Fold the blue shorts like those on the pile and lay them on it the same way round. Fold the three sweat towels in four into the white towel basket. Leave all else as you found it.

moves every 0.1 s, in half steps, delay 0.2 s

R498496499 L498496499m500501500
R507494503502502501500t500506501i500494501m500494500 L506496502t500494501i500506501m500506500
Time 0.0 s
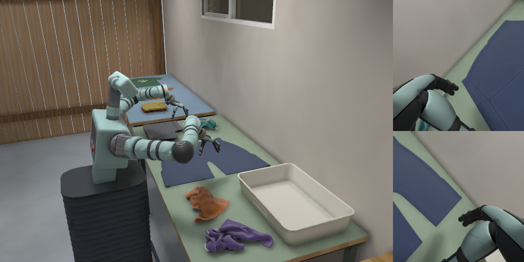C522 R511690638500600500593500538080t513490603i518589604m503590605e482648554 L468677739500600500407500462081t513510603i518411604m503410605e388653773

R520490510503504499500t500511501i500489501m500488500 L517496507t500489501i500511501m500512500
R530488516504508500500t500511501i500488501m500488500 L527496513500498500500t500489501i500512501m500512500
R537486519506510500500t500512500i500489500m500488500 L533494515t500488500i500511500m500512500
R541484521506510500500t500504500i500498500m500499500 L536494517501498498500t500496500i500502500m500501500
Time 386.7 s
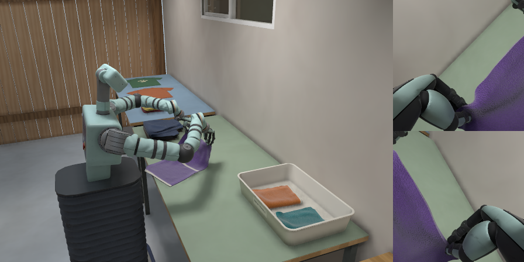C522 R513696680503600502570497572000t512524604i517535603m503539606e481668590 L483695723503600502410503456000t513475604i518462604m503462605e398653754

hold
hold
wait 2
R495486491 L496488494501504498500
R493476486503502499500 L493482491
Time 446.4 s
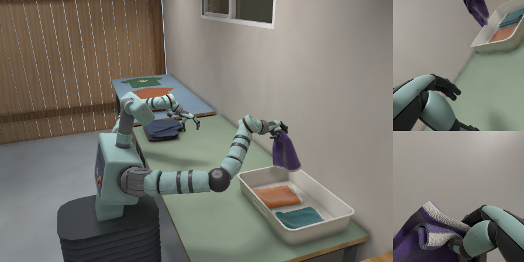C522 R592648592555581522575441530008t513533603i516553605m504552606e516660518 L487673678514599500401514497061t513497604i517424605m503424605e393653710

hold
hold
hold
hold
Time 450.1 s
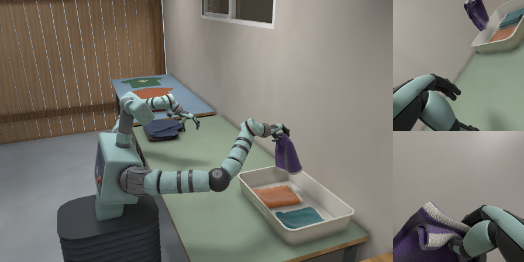C522 R596654595555581522575441530008t513533603i516553605m504552606e516662521 L487673678514599500401514497061t513497604i517424605m503424605e394653710

R514522508
R516522509
R516522509
R516522509
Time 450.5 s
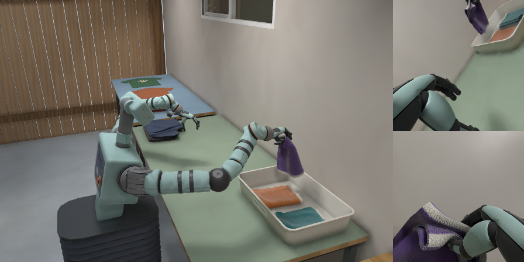C522 R600659597555581522575441530008t513533603i516553605m504552606e516664524 L487673678514599500401514497061t513497604i517424605m503424605e394653710

R518524509
R520524508
R524526510
R526526511
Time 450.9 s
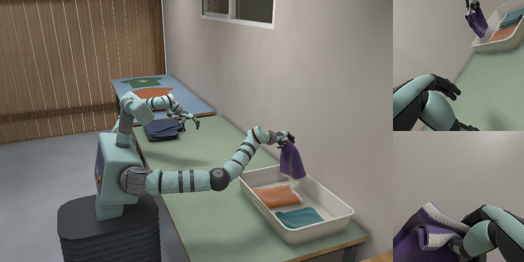C522 R604665600555581522575441530008t513533603i516553605m504552606e516666529 L487673678514599500401514497061t513497604i517424605m503424605e394653710

R526526511
R522526509
R517526507500500500500
R506526500499500502500
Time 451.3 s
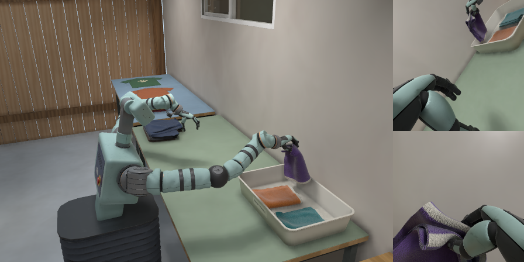C522 R611672603555581522575441530008t513533603i516553605m504552606e516667536 L487673678514599500401514497061t513497604i517424605m503424605e394653710

R493526495499500502500
R480528492498500504500
R469526485498500506500
R464524481497500507500
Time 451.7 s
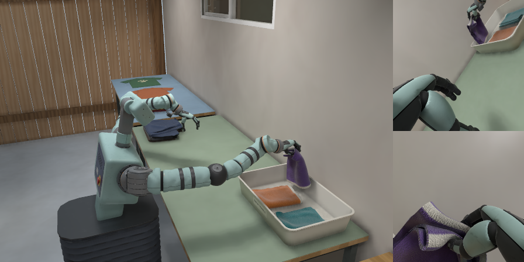C522 R613678604554582521576442531008t513533603i516553605m504552606e515668540 L487673679514599500401514497061t513497604i517424605m503424605e394653710

R466526484499500508500e502516468
R468526487498500510500
R470526488496500509500
R470526488496500509500
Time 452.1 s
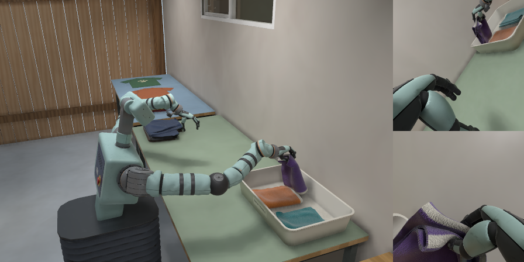C522 R606685601549585520578447532008t513532603i516553605m504552605e516673531 L487673678514599500401514497061t513497604i517424605m503424605e394653710

R472526489496500509500
R471526491496500509500
R472526489495500511500
R474524489497500512500
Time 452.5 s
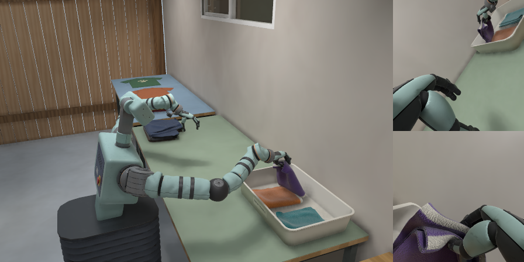C522 R600692599543588517582453533008t513532604i516553605m504552605e516677526 L487673678514599500401514497061t513497604i517424605m503424605e394653710

R476524490497500514500
R476524490495500513500
R476524490495500511500
R478524491495500511500t504529485
